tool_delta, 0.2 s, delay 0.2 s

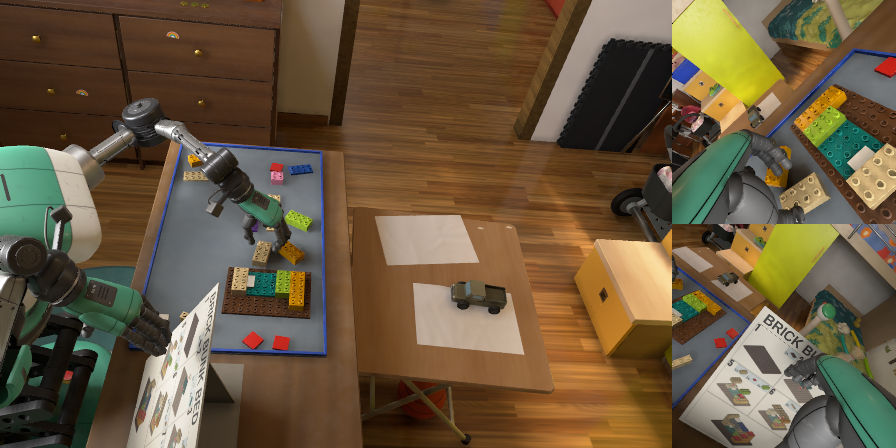R -240 789 505, 0 100 0, 100 0 3, 96, tips 15 -12 123, 21 106 124, 4 106 125, -13 107 122, -28 104 102. L -54 983 895, 0 100 1, -99 -1 15, 42, tips 15 -18 124, 24 -76 125, 7 -76 126, -10 -40 65, -21 -39 59. Base. Camera 1821, 8 71 70, 99 -11 0

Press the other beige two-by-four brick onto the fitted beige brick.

R500500500 L497503510499500500500t500500500i500500500m500500500r500500500l500500500
